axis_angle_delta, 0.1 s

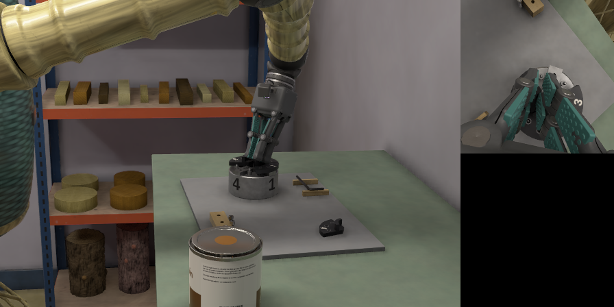R 658 54 105, -33 -26 -91, -58 82 -3, 9. Base. Camera 300 -1291 517, 21 94 -29, 98 -21 2

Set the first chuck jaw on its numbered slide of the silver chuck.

position: 0.0 0.0 -0.1; rotation: 0.68 -0.64 0.36 0.1; gripper: 2.4
base: 0.0 0.0 0.0
